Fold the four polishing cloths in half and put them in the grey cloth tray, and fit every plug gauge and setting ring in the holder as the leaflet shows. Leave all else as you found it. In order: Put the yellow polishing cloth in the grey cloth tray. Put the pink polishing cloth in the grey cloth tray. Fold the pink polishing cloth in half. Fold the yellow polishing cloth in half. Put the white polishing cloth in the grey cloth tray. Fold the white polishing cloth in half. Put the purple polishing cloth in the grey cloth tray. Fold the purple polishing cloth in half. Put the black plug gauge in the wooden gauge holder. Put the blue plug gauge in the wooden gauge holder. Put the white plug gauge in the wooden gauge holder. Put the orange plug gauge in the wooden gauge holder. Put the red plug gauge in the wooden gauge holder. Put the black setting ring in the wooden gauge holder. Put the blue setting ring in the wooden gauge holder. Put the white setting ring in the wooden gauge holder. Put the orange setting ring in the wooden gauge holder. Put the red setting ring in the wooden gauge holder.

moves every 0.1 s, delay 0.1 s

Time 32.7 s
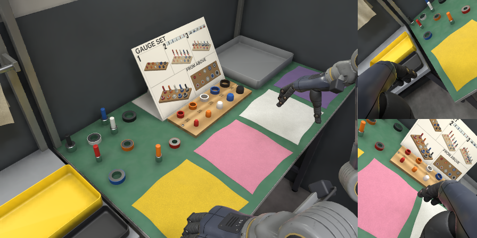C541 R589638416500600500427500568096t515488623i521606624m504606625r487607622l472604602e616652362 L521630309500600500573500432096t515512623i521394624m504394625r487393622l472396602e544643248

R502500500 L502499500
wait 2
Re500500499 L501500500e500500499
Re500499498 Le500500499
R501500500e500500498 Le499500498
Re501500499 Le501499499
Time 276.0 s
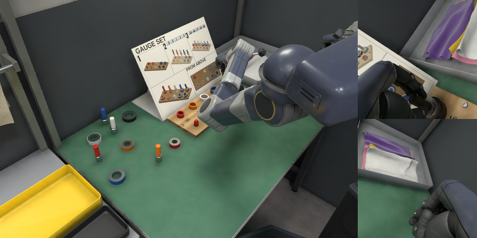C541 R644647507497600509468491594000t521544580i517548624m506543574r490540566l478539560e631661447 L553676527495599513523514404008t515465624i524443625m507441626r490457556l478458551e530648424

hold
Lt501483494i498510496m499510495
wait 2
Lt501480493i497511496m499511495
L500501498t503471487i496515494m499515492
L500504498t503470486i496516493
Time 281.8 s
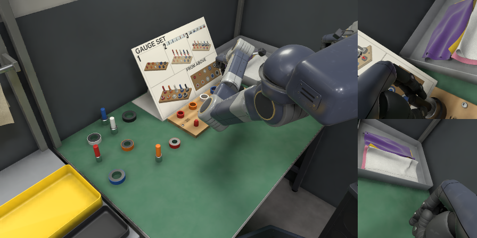C541 R644647507497600509468491594000t521544580i517548624m506543574r490540566l478539560e631661447 L553676527495599513523514404008t514465624i523443625m506442625r490457556l478458551e530648425

Lt504484495
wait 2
L500499499
hold
Lt503485495m500508496
Lt502493498i499504499m500504498
Lt500501500i500499500m500499500
Lt500502500i500498500m500498500
Lt500503500i500497500m500497500
Lt500503500i500497500m500497500
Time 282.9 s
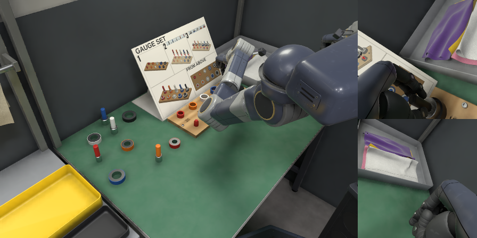C541 R644647508497600509468491594000t521544580i517548624m506543574r490540566l478539560e631661447 L553676527495599513523514404012t514468624i524441625m506439625r490457556l478458551e530648425

Lt501507500i500492500m500493500r500501502l500501502
Lr500503504l500501503
Li500494500r500502506l501502506
Lr500501503l500501503
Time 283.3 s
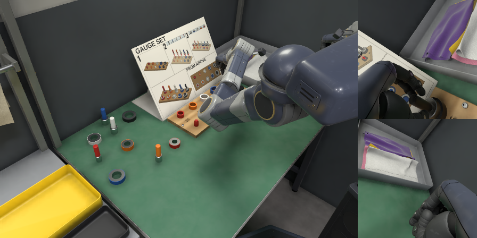C541 R644647508497600509468491594000t521544580i517548624m506543574r490540566l478539560e631661447 L553676527495599513523514404024t514473624i524434625m506434625r490458558l478459552e530648425

Lm501499500r500500502l501502503
Lr500500502l501501503
Ll501501503
Lr500500502
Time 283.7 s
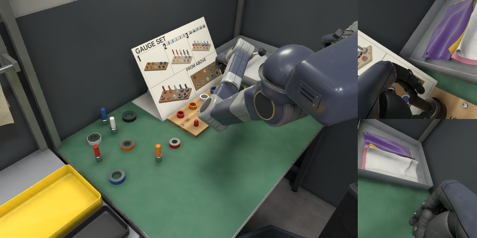C541 R644647508497600509468491594000t521544580i517548624m506543574r490540566l478539560e631661447 L553676527495599513523514404028t515475624i524432625m507432625r490460564l479461559e530648425

Lr500500502l500500501
Lr500500502l500500501
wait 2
L500496498
L500490498
L499480498
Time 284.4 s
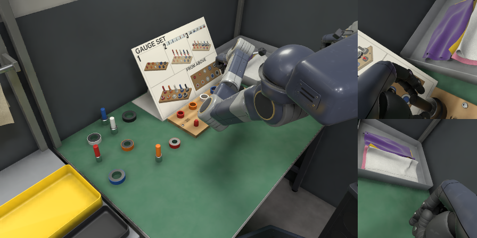C541 R644647508497600509468491594000t521544580i517548624m506543574r490540566l478539560e631661447 L553674527495599513523514404028t515475624i524432625m507432625r490460566l479461560e530648425

L498470498
L491468490500498500500
L481475478501495500500
L472484469501493499500
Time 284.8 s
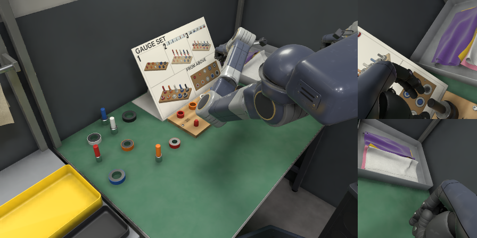C541 R644647508497600508468491594000t521544580i517548624m506543574r490540566l478539560e631661447 L549663522494599514526515405028t515475624i524432625m507432625r490460566l479461560e527647424

L468491465501492499500e485513476
L467495463501492499500e487514473
L468496463500492499500e490514472
L468496464500492499500
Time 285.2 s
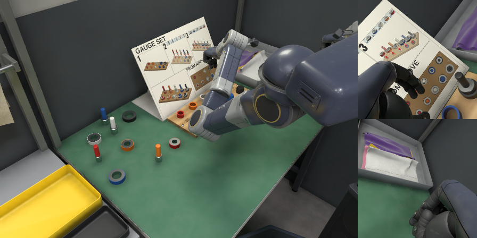C541 R644646507497600509468491594000t521544580i517548624m506543574r490540566l478539560e631661447 L535659507494599515538516409028t515475624i524432625m507432625r490460566l479461560e522653412

L468497464501493499500
L468497463501493499500
L467496463500492499500
L467496464500492500500
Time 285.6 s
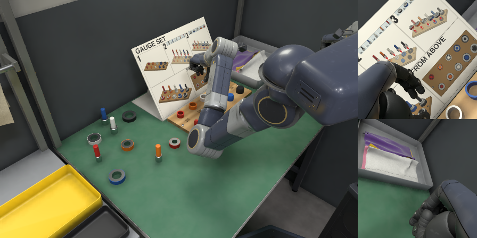C541 R644646507497600509468491594000t521544580i517548624m506543574r490540566l478539560e631661447 L521658491494599516548517414028t515475624i524432625m507432625r490460566l479461560e521659400

L468496465501492500500e500508475
L469496464501492499500
L469496464500492499500
L468496464500492499500
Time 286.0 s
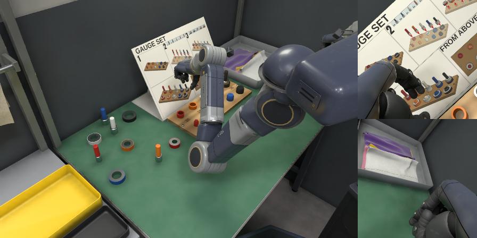C541 R644646507497600509468491594000t521544580i517548624m506543574r490540566l478539560e631661447 L506656476494598517558517421028t515475624i524432625m507432625r490460566l479461560e523663389

L467496465501492499500
L465496467501491499500
L463497471501490500500
L460498476502489500500e496499490
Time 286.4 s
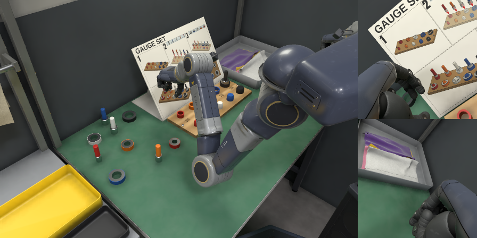C541 R644646507497600509468491594000t521544580i517548624m506543574r490540566l478539560e631661447 L491655462492598518569518430028t515475624i524432625m507432625r490460566l479461560e525666382

L457499482502487500500
L455500486502486500500
L454500489502485501500
L454501490502485501500
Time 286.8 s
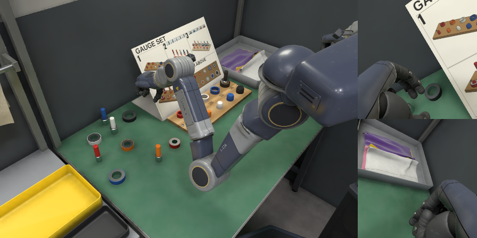C541 R643646507497600509468491594000t521544580i517548624m506543574r490540566l478539560e631661447 L473655456490598519580519443028t515475624i524432625m507432625r490460566l479461560e523665380

L455500490503485501500
L455501491503485501500e487491501
L455502493502485501500e485490502
L457508500502488501500
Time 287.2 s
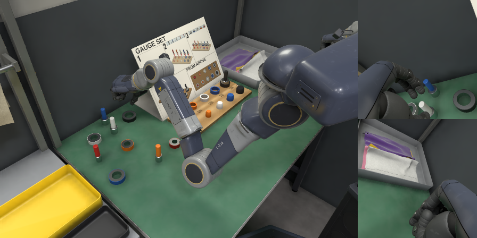C541 R643646507497600509468491594000t521544580i517548624m506543574r490540566l478539560e631661447 L453656453485597519591521463028t515475624i524432625m507432625r490460566l479461560e518662381

L461516510502492501500
L468520517501495501500
L476521520
L484518518
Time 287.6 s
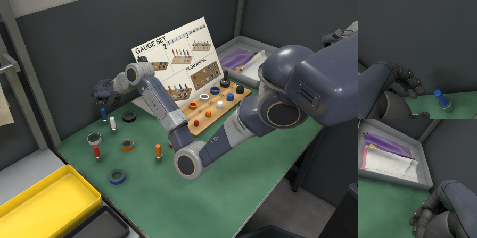C541 R643646507497600509468491594000t521544580i517548624m506543574r490540566l478539560e631661447 L435664458483597519594522474028t515475624i524432625m507432625r490460566l479461560e511657386

L490513513
L495507508
hold
hold
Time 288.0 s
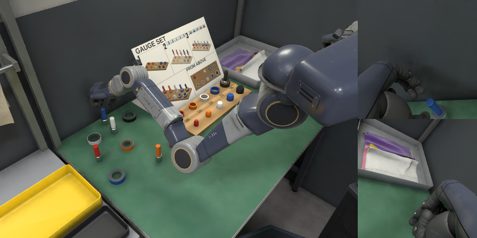C541 R643646507497600509468491594000t521544580i517548624m506543574r490540566l478539560e631661447 L431668462482596519594523474028t515475624i524432625m507432625r490460566l479461560e510655388

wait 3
L502499500
hold
L502499500
L502499500
hold
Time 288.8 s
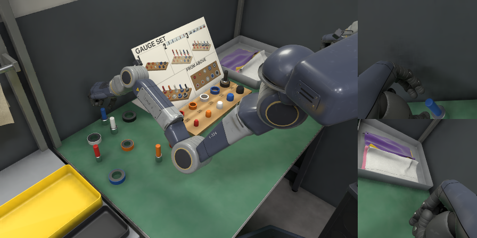C541 R643646507497600509468491594000t521544580i517548624m506543574r490540566l478539560e631661447 L432668463482596519594523474028t515475624i524432625m507432625r490460566l479461560e511656388

hold
L500500500
L499502501
L498504503
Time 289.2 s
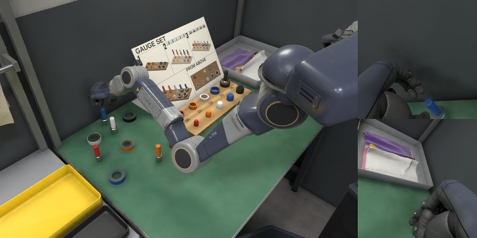C541 R643646507497600509468491594000t521544580i517548624m506543574r490540566l478539560e631661447 L431669463482596519594523474028t515475624i524432625m507432625r490460566l479461560e511655388

L497506503
L497509503
L498511502
L499512501500500500500
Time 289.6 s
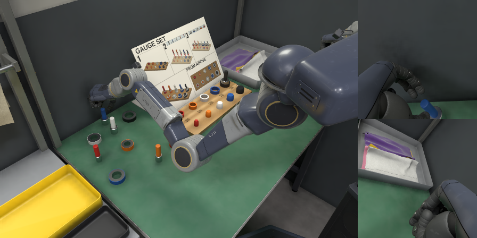C541 R643646507497600509468491594000t521544580i517548624m506543574r490540566l478539560e631661447 L430673465482596519594523474028t515475624i524432625m507432625r490460566l479461560e511655389

L500512500
L501511499
L502509499
L501507499
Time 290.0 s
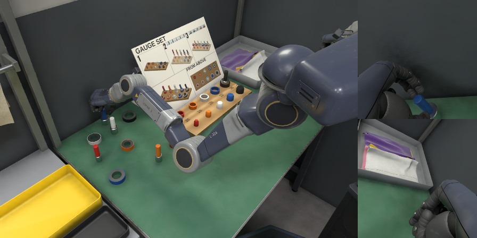C541 R643646507497600509468491594000t521544580i517548624m506543574r490540566l478539560e631661447 L430678465482597519594522474028t515475624i524432625m507432625r490460566l479461560e512656389

L501504499
hold
hold
L501499500
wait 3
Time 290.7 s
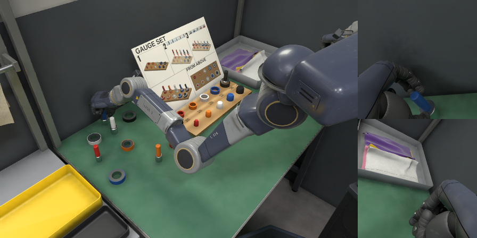C541 R643646507497600509468491594000t521544580i517548624m506543574r490540566l478539560e631661447 L430680465482597519594523474028t515475624i524432625m507432625r490460566l479461560e512657389

Lt500495500i500505500m500505500
hold
L500499499i500505500m500505500
Lt500496500i500505500m500505500
Lt500496500i500505500m500505500
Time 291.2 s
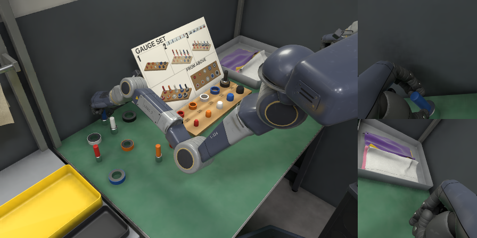C541 R643646507497600509468491594000t521544580i517548624m506543574r490540566l478539560e631661447 L429680465482597519594523474019t515470624i524437625m507437625r490460566l479461560e512657389

Li500505500m500505500
Lt500496500i500506500m500506500
Lt500499499i500502499m500501499
Lt501493498i499503498m499503498r500500499l500500499
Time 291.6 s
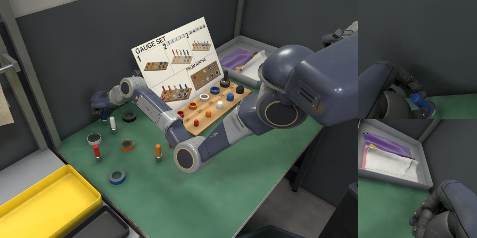C541 R643646507497600509468491594000t521544580i517548624m506543574r490540566l478539560e631661447 L429680465482596519594523474011t515468625i524442626m507442626r490460566l479461560e512657389

Lt501487496i498505498m499505497r500500497l501500497
Lt502486495i499506498
Lt502487496i499507498m500506497r500500497
L501498500m500507497r500500497l501500497
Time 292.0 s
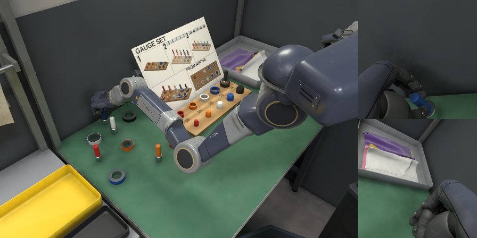C541 R643646507497600509468491594000t521544580i517548624m506543574r490540566l478539560e631661447 L429680465482597519594522474009t515465624i524441625m506441625r490460563l479461557e512657389

Lt501488496i498508497
Lr500500497
L501498499r500500497l500500498
hold
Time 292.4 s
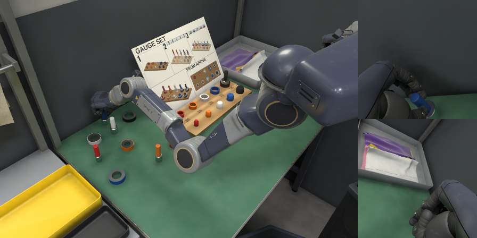C541 R643646507497600509468491594000t521544580i517548624m506543574r490540566l478539560e631661447 L429680465482597519594522474009t515466624i524442625m506442625r491460560l480461554e512657389

hold
Li499507498r499499498l500499499
hold
L501497499
Lr500498499l500499499
hold
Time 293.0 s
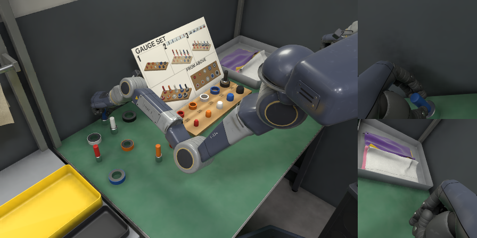C541 R643646507497600509468491594000t521544580i517548624m506543574r490540566l478539560e631661447 L429680465482597519594522474009t515466624i524442625m506442625r490459557l479460552e512657389

hold
L501491499
L502483499e493495499
L502473499
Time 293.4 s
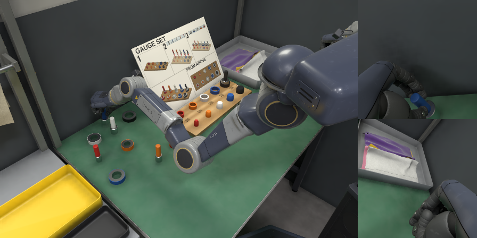C541 R643646507497600509468491594000t521544580i517548624m506543574r490540566l478539560e631661447 L429678465482596519594523474009t515466624i524442625m506442625r490458556l478459551e511656389

L503466498500501500500
L506459497
L511457495500502500500
L522464491500506500500
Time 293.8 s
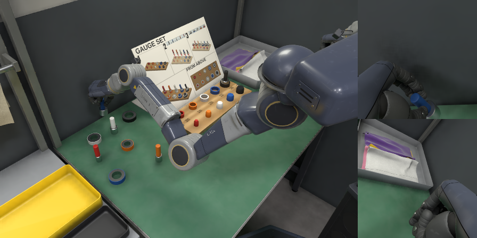C541 R643646507497600509468491594000t521544580i517548624m506543574r490540566l478539560e631661447 L431663464482596520594523473009t515466624i524442625m506442625r490458556l478459551e507653389

L533476486499510499500
L540487483499512499500
L543494483500513499500e516515481
L544498483500514499500e518516481
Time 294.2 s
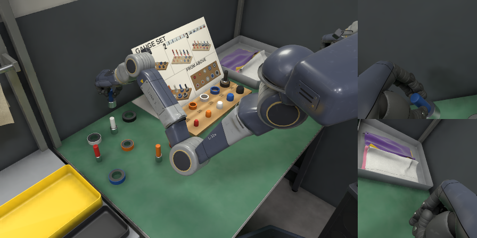C541 R643646507497600509468491594000t521544580i517548624m506543574r490540566l478539560e631661447 L445654458486597521589522459009t515466624i524442625m506442625r490458556l478459551e512658383

L545499483499514499500e520516484
L545499484499513499500e521514487
L545498486499513499500e521513489
L545499492499514499500e519511492
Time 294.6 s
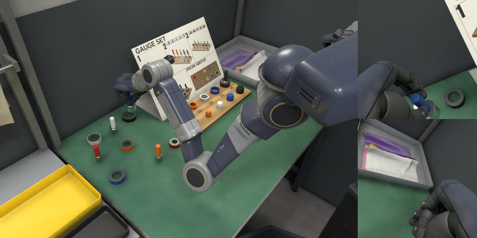C541 R643646507497600509468491594000t521544580i517548624m506543574r490540566l478539560e631661447 L462654452490597523580522444009t515466624i524442625m506442625r490458556l478459551e519663378

L545500501500513499500e516509496
L543501514500512499500
L540502523499510499500
L536502529499509499500
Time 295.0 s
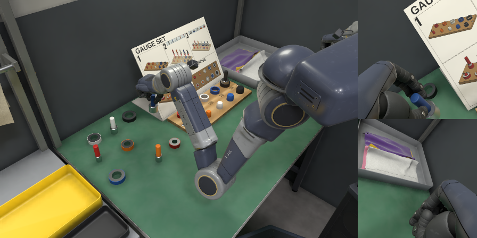C541 R643646507497600509468491594000t521544580i517548624m506543574r490540566l478539560e631661447 L483654454495597524567521429009t515466624i524442625m506442625r490458556l478459551e527667377

L534502531500508499500
L533502532500508500500
L533502532500508500500
L533501532500508499500e492495514
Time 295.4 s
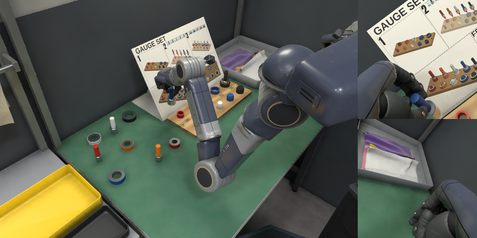C541 R643646508497600509468491594000t521544580i517548624m506543574r490540566l478539560e631661447 L496655466498597523559520422009t515466624i524442625m506442625r490458556l478459551e526666381

L533501531500507500500e491494515
L533502531501507500500e492494517
L533502532501508500500e494493519
L533501532500508500500
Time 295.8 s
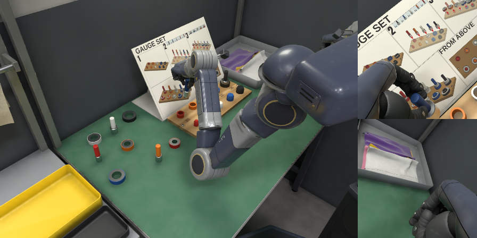C541 R643647507497600509468491594000t521544580i517548624m506543574r490540566l478539560e631661447 L512657482502597523549519415009t515466624i524442625m506442625r490458556l478459551e522663390

L533501531500508499500
L533501531500508499500
L533501531501507500500
L532504531501507500500i498507497m500505498l500499499
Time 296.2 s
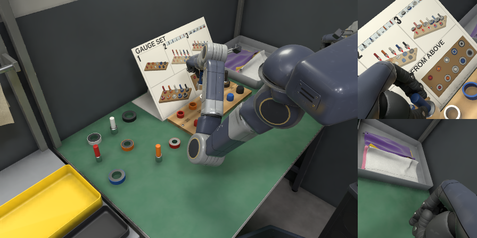C541 R643647507497600509468491594000t521544580i517548624m506543574r490540566l478539560e631661447 L525658495505597522539518410009t515466624i524442625m506442625r490458556l478459551e521660398

L530508530500506500500
L523515525500504500500e503494515
L516520519501502500500e504499507
L510519513e505502503
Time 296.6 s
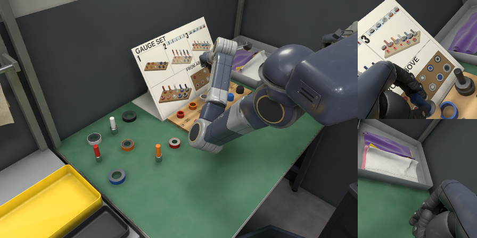C541 R644647508497600509468491594000t521544580i517548624m506543574r490540566l478539560e631661447 L538664509507598521531518407009t515466624i524442625m507442625r490458556l478458551e523656408

L506513508e504502502
L503506503
hold
hold
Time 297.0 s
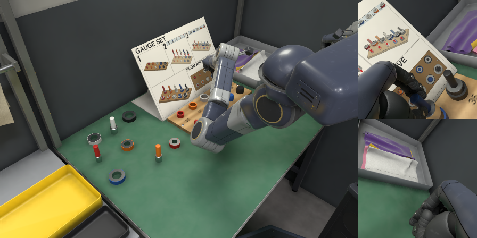C541 R644647508497600509468491594000t521544580i517548624m506543574r490540566l478539560e631661447 L540669513507597522531518407009t515466624i524442625m507442625r490458556l478458551e524657408

hold
hold
hold
L499499499
hold
